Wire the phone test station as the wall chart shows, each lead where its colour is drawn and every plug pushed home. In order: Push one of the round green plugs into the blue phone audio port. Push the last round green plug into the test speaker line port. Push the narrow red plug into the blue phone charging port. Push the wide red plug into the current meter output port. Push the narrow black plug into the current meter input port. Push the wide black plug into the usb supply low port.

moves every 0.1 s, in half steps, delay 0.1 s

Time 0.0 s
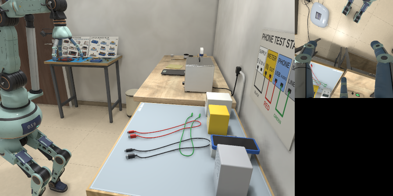C523 R393545513500600500533500594142t500418647i571541647m429541647e311495537

hold
R500494500
R500480500e500482500
R500464500e498464500
R500454500e500456500
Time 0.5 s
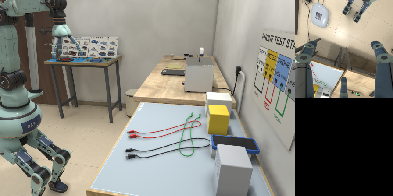C523 R393542513500600500533500594142t500418647i571541647m429541647e311493537

R500448500e502458500
R502454500e502460500
R500462500e500460500
R500478500e498464500
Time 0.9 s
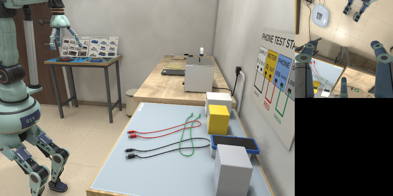C523 R393532513500600500533500594142t500418647i571541647m429541647e311484537

R500492500
hold
hold
hold
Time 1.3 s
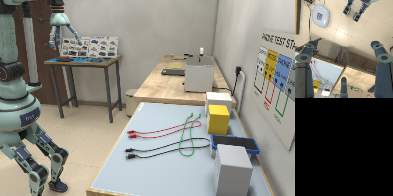C523 R393530513499600500533500594142t500418647i571541647m429541647e311479537

hold
B501500500
B506499501
B513499502
B522498502
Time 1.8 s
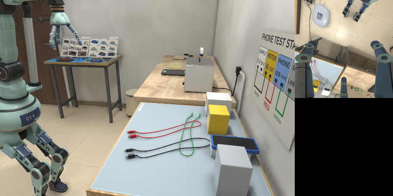C523 R394529513500600500533500594142t500418647i571541647m429541647e312480536

B530497503
B537497504
B542497505
B549496505
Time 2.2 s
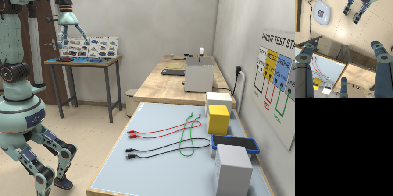C523 R407530508500600500532500595142t500418647i571541647m429541647e323480531

B554495506
B558495506
B562495507
B566494507
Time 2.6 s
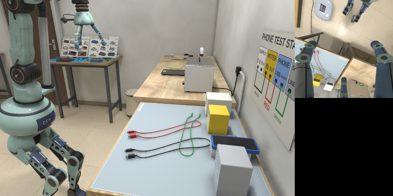C523 R430530500500600500530500595142t500418647i571541647m429541647e344480522

B570494508
B570494508
B570494508
B571494508
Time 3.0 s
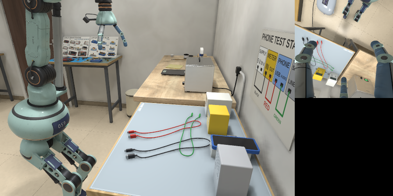C523 R459530491500600500528500596142t500418647i571541647m429541647e372480511

B568494507
B567494507
B563495507
B560495507
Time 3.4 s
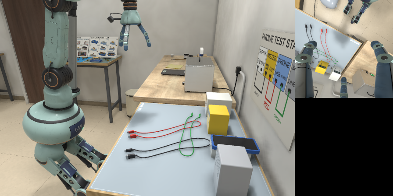C523 R488530482500600500526500597142t500418647i571541647m429541647e401480501

B555495506
B549496505
B544496505
B537497504
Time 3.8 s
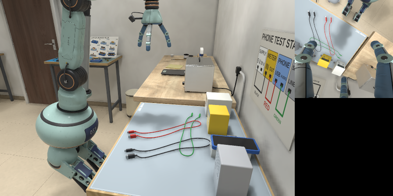C523 R511530476500600500524500597142t500418647i571541647m429541647e424480492

B530498503
B522498503
B514498502
B507499501
